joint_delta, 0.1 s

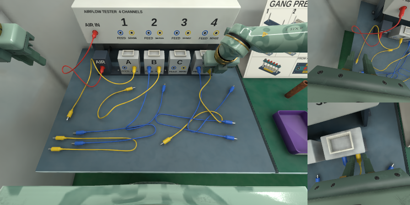R joints 106 41 -120 97 -127 61 -130, 583 -232 57, 38 0 -93, 0 -100 0, 25. L joints 128 74 -114 123 111 -90 76, 468 338 214, 34 0 -94, -1 -100 0, 26. Torso joints 287. Base. Head 0 59. Camera 154 0 507, 51 0 -86, 0 -100 0

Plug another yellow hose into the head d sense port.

R500500500500500500500501
